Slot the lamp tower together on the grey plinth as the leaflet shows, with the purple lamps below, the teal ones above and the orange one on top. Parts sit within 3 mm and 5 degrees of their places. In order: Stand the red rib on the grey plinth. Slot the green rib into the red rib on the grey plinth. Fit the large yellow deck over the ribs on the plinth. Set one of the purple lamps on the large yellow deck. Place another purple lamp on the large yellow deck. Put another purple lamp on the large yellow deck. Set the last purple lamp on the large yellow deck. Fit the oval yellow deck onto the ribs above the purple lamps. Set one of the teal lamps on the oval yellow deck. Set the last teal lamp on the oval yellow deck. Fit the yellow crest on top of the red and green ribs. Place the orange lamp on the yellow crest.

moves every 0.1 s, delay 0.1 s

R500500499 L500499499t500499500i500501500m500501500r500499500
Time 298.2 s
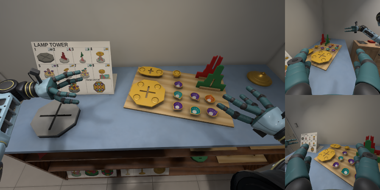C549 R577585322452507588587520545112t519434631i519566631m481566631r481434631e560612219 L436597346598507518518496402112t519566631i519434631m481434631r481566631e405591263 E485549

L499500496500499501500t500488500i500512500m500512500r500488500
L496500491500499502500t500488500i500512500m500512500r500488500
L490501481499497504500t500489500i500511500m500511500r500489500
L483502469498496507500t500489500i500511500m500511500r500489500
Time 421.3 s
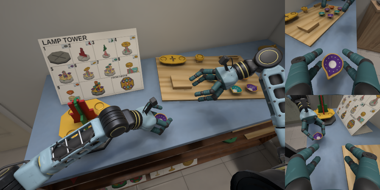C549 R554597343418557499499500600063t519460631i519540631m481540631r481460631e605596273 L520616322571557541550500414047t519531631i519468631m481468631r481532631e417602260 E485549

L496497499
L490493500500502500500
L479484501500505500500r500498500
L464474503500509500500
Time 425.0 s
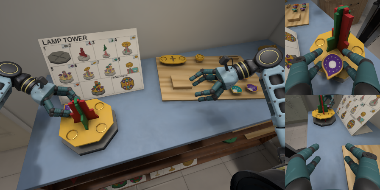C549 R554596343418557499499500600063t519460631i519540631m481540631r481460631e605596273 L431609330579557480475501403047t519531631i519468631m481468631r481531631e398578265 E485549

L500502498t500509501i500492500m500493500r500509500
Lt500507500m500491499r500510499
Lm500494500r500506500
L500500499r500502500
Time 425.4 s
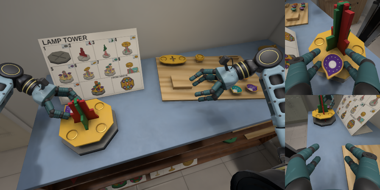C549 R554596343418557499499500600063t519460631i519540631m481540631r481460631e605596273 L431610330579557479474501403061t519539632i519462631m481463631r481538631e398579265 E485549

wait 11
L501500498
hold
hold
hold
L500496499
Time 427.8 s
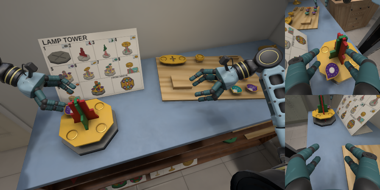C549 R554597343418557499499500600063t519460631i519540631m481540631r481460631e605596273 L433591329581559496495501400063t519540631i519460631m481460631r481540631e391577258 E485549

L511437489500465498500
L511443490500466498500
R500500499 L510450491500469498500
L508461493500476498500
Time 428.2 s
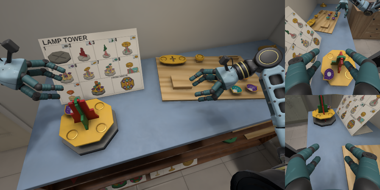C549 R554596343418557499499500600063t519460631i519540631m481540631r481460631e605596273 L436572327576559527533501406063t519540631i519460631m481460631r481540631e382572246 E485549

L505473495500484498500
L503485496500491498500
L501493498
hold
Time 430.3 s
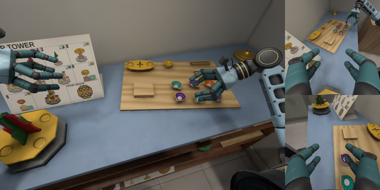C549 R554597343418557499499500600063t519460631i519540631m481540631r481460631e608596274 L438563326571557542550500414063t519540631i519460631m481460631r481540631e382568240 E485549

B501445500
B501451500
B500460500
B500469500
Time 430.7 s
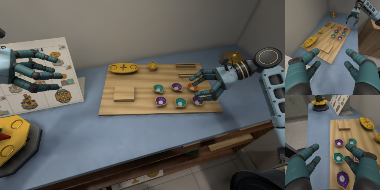C549 R554597343418557499499500600063t519460631i519540631m481540631r481460631e606596273 L438563326571557541550500414063t519540631i519460631m481460631r481540631e380568240 E485549

B500478500
B500488500
hold
hold
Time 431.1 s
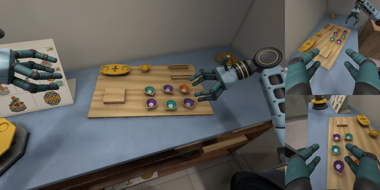C549 R554597343418557499499500600063t519460631i519540631m481540631r481460631e604596273 L437563326571557542550501414063t519540631i519460631m481460631r481540631e378568239 E485549

hold
hold
hold
hold
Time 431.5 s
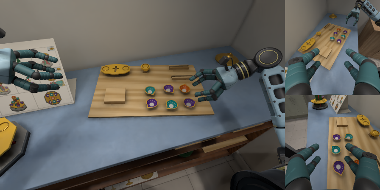C549 R554597343418557499499500600063t519460631i519540631m481540631r481460631e605596273 L438563326571557541550500414063t519540631i519460631m481460631r481540631e379568240 E485549

hold
R499499499
hold
hold
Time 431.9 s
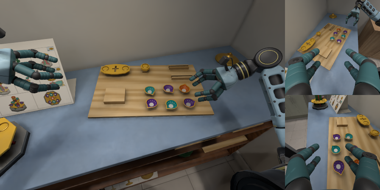C549 R554597343418557499499500600063t519460631i519540631m481540631r481460631e605596273 L438563326571557542550500414063t519540631i519460631m481460631r481540631e379568240 E485549

R500500499
R500506501
R500514504500501500500i500501500
R501528510500502500500
R501541514
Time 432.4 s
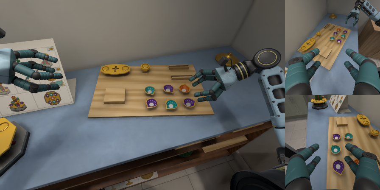C549 R554599344418557500500500600064t519460631i519540631m481540631r481460631e604596273 L438563326571557542550500414063t519540631i519460631m481460631r481540631e379568240 E485549

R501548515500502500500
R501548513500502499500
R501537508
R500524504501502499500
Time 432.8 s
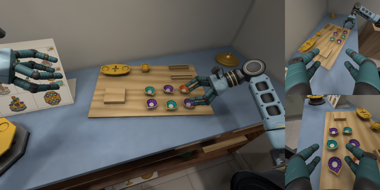C549 R555612348418557501501501600064t519460631i519540631m481540631r481460631e602599273 L438563326571557542550500414063t519540631i519460631m481460631r481540631e379568240 E485549

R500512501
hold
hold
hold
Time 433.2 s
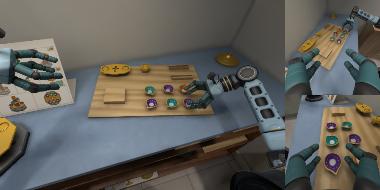C549 R555618350418557502503500600064t519460631i519540631m481540631r481460631e601600273 L438563326571557542550500414063t519540631i519460631m481460631r481540631e379568240 E485549

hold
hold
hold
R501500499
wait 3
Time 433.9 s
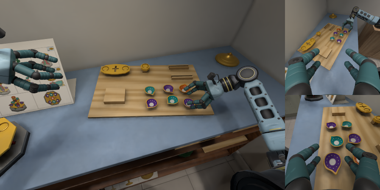C549 R555619350418557503503500600064t519460631i519540631m481540631r481460631e601600272 L438563326571557542550500414063t519540631i519460631m481460631r481540631e379568240 E485549

R500502499
R500505499
R500511499
R500515499
R500515499
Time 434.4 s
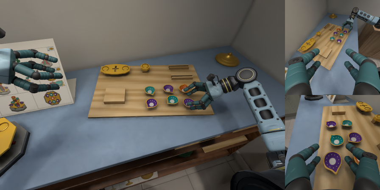C549 R555622350418557502503500600064t519460631i519540631m481540631r481460631e600600272 L438563326571557542550500414063t519540631i519460631m481460631r481540631e379568240 E485549

R500512499
R500507499
hold
hold
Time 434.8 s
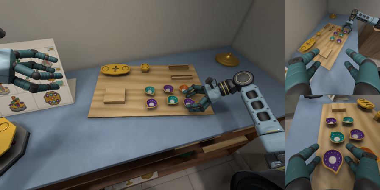C549 R555625350418557503503500600064t519460631i519540631m481540631r481460631e600601272 L438563326571557542550500414063t519540631i519460631m481460631r481540631e379568240 E485549

Rt500505500i500495500m500495500r500505500
hold
Rt500505500i500495500m500495500r500505500
Rt500505500i500495500m500495500r500505500
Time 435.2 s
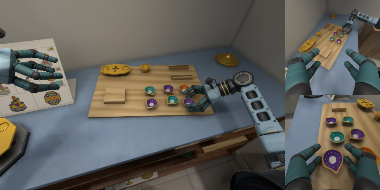C549 R555625350418557503503500600055t519464631i519536631m481536631r481464631e600601272 L438563326571557542550500414063t519540631i519460631m481460631r481540631e379568240 E485549

Rt500502500i500498500m500498500r500502500
Rt500503499i500495499m500495499r500505499
Ri500497500m500497500r500503500
Rt500503500i500495500m500495500r500504500
Rt500500501i500500501m500499500r500501500
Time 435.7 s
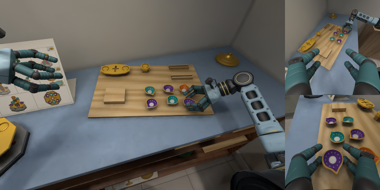C549 R555625350418557503503500600047t519468631i519532631m481532631r481467631e600601272 L438563326571557542550500414063t519540631i519460631m481460631r481540631e379568240 E485549

Ri500501500r500501500
Rt500499500
hold
Rr500502501
R500498499
R500496499
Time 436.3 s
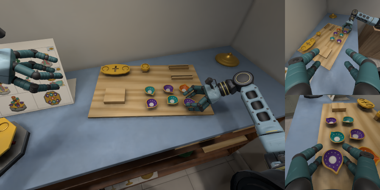C549 R555625350418557503503500600047t519468631i519532631m481532631r481468632e600601272 L438563326571557542550500414063t519540631i519460631m481460631r481540631e379568240 E485549

R500491499r500502500
R500485499m500498500
R500476499
R500470499r500502499
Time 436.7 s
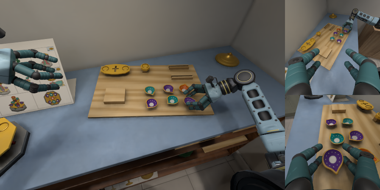C549 R555622349418557503503500600047t519468631i519532631m481532631r481468632e600601272 L438563326571557542550500414063t519540631i519460631m481460631r481540631e379568240 E485549

R500471499
R500477498
R500486499
R500493499m500497500
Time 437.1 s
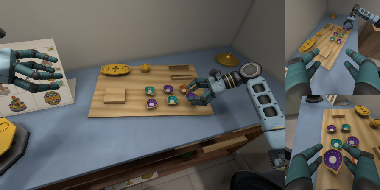C549 R555613349418558503503500600047t519468631i519532631m481532631r481468631e602599273 L438563326571557542550500414063t519540631i519460631m481460631r481540631e379568240 E485549

R500497499
Rr500502500
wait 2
B500500503
Rr500503500 B498500513
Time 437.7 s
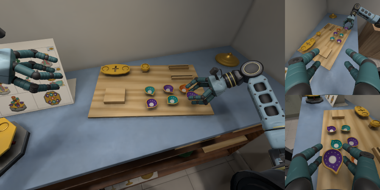C549 R555613349418557503503500600047t519468631i519532631m481532631r481468631e602599274 L438563326571557542550500414063t519540631i519460631m481460631r481540631e379568239 E485549

B496501528
Rr500503499 B494501543
B492502556
Rr500503499 B491502566
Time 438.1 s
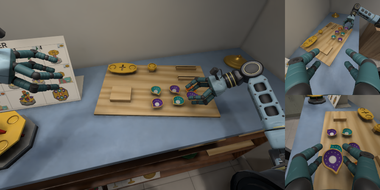C549 R555613349418557503503500600047t519468631i519532631m481532631r481468631e602599273 L438563326571557541550500414063t519540631i519460631m481460631r481540631e378568239 E485549

B490502572
Rm500497499 B490501575
Rr500503500 B490501575
B490502572
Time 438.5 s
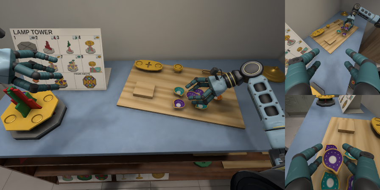C549 R555613349418557503503500600047t519468631i519532631m481532631r481468631e601599275 L438563326571557542550500414063t519540631i519460631m481460631r481540631e378568236 E485549

B491502566
B492501556
B494501544
B496501529
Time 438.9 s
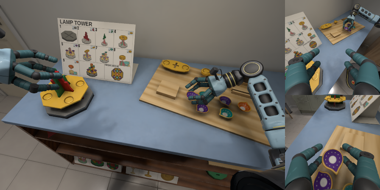C549 R555612349418557503503500600047t519468631i519532631m481532631r481468631e602599275 L438563326571557542550500414063t519540631i519460631m481460631r481540631e379568238 E485549

B498501515
B499500509
B500499517
B501499532
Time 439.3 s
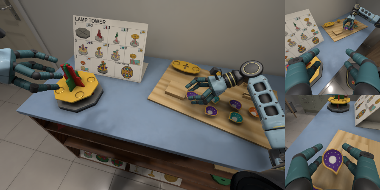C549 R555613350418557503503500600047t519468631i519532631m481532631r481468631e602598273 L438563327571557542550500414063t519540631i519460631m481460631r481540631e379568240 E485549

Rm500497500 B501499547
B501499559
Rr500504500 B501499568
B501499573
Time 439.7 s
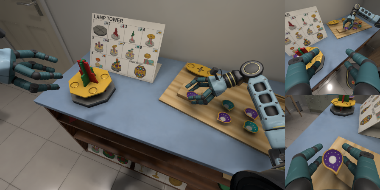C549 R555613349418557503503500600047t519468631i519532631m481532631r481468631e602598273 L438563326571557541550500414063t519540631i519460631m481460631r481540631e379568239 E485549

B501498575
Rm500497500 B501498575
B501499571
B501499563
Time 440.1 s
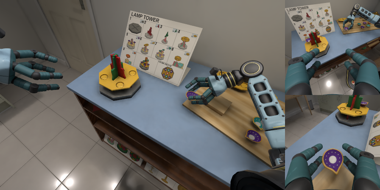C549 R555613349418557503503500600047t519468631i519532631m481532631r481469631e602599273 L438563326571557542550500414063t519540631i519460631m481460631r481540631e379568240 E485549

B501499553
B501499540
B501500525
hold
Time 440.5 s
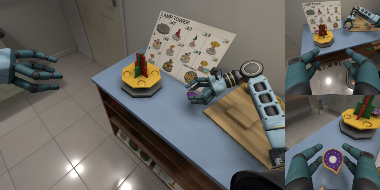C549 R555613349418557503503500600047t519468631i519532631m481532631r481469631e602598274 L438563326571557542550500414063t519540631i519460631m481460631r481540631e379568239 E485549

Rr500503500
Rr500503499
Rm500496499
hold
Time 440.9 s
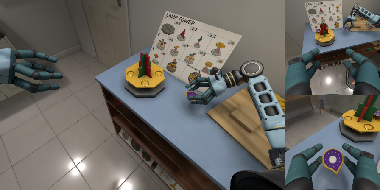C549 R555613349418557503503500600047t519468631i519532631m481532631r481469631e602599273 L438563326571557542550500414063t519540631i519460631m481460631r481540631e379568240 E485549

Rr500502499
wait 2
R497497503r500503500
R493494508500501500500m500497500
R485489518500503500500
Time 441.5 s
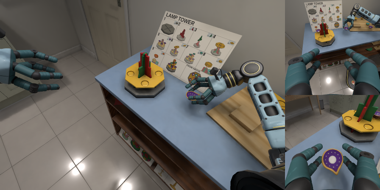C549 R554612350418557503503500600047t519468631i519532631m481531631r481468631e601598274 L438563326571557542550500414063t519540631i519460631m481460631r481540631e379568240 E485549

R477484527500505500500
R468480537500507500500r500504500
R462478544500508500500
R458479549501508500500
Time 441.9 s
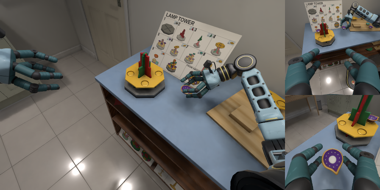C549 R547608359418558506508500600047t519468631i519532631m481531631r481468631e597597284 L438563326571557542550500414063t519540631i519460631m481460631r481540631e379568240 E485549

R456482552501509500500
R455487553501509500500
R455491552501509500500
R460497546501508500500m500497500
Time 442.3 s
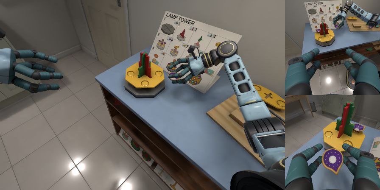C549 R535603374419558512515501599047t519468631i519532631m481532631r481468631e589594295 L438563326571557542550500414063t519540631i519460631m481460631r481540631e379568239 E485549

R466502539501508500500
R476507528
R484511517501504500500
R492513508
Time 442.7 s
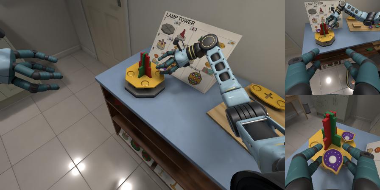C549 R524603388420557518523501597047t519468631i519532631m481532631r481468631e579590304 L438563326571557542550500414063t519540631i519460631m481460631r481540631e379568239 E485549

R497513503
R499510500
R500507499
R500504499
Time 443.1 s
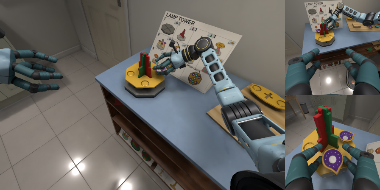C549 R521607390420557520524500597047t519468631i519532631m481532631r481468631e576590305 L438563326571557542550500414063t519540631i519460631m481460631r481540631e379568239 E485549

Rm500497499
hold
hold
hold
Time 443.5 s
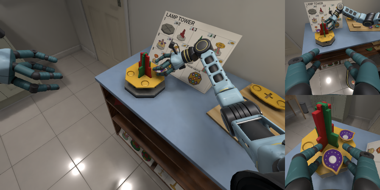C549 R521608391421557520524500597047t519468631i519532631m481532631r481468631e576590305 L438563326571557542550500414063t519540631i519460631m481460631r481540631e379568239 E485549

R502501498
R503502498501500500500
R503502498
R501502498
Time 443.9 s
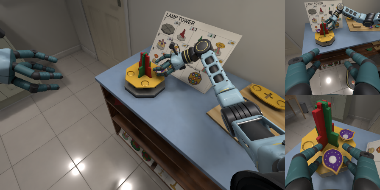C549 R522609390421557520524500597047t519468631i519532631m481532631r481468631e577591304 L438563326571557542550500414063t519540631i519460631m481460631r481540631e379568239 E485549

R500502498
R499502499t500494500i500506500m500503500r500497500
R500502499t500492500i500508500m500507500r500493500
R500501499t500493500m500508500r500491500
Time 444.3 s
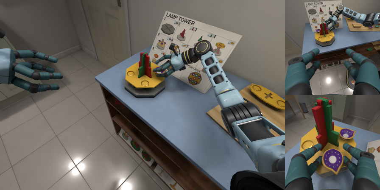C549 R522610390421557520524499597056t519464631i519536631m481534631r481466631e577591304 L438563326571557542550500414063t519540631i519460631m481460631r481540631e379568239 E485549

hold
Ri500502500r500497500
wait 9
R500497499
R501493499
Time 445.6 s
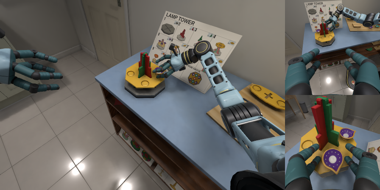C549 R522610390421557520524499597063t519460631i519540631m481540631r481460631e577591304 L438563326571557542550500414063t519540631i519460631m481460631r481540631e379568239 E485549

R503486497
R507480495500501500500
R515475489500502500500
R525473483500503500500
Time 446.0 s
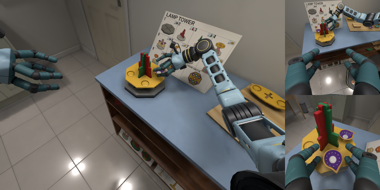C549 R523607390421557521525499597063t519460631i519540631m481540631r481460631e578591304 L438563326571557541550500414063t519540631i519460631m481460631r481540631e379568239 E485549

R537474474500504500500
R546477468500505500500
R553481463500506500500
R557486462499506500500
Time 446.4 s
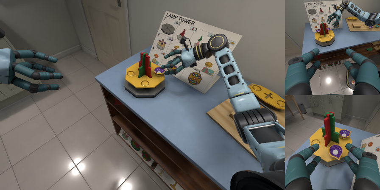C549 R532599383422557525529499596063t519460631i519540631m481540631r481460631e587592298 L438563326571557541550500414063t519540631i519460631m481460631r481540631e379568239 E485549

R558491461499506500500
R557496461499506501500
R552499463499506501500
R546502468499505500500
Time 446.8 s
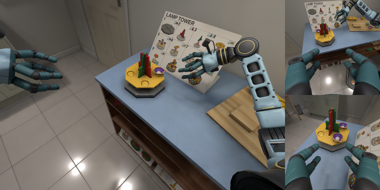C549 R553595370424557531538499593063t519460631i519540631m481540631r481460631e601595281 L438563326571557541550500414063t519540631i519460631m481460631r481540631e379568239 E485549

R535503475
R524503483499502499500
R514502490
hold
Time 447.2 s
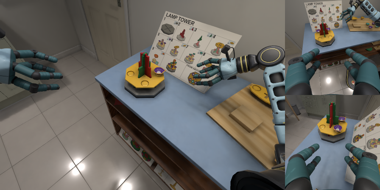C549 R564596363426557534542500591063t519460631i519540631m481540631r481460631e604596273 L438563326571557541550500414063t519540631i519460631m481460631r481540631e379568240 E485549

R502500497500500500500
hold
hold
R500499499
B499500496
